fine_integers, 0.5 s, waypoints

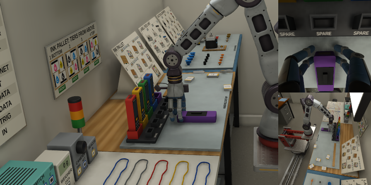R 725 35 834, -1 0 -100, 1 -100 0, 50, tips 18 -33 147, 18 33 147, -18 36 147, -18 -36 147. Base. Camera 406 1586 1506, 28 -90 -33, -96 -26 -11
72537,3546,83383,-31366,-120,88,4973,1818,-3281,14670,1842,3292,14670,-1842,3595,14709,-1842,-3606,14717,0,0,0

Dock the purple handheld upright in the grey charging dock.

69025,3498,90926,-31368,-120,1242,4995,1820,-3305,14673,1842,3329,14675,-1842,2407,14510,-1842,-2454,14517,0,0,0
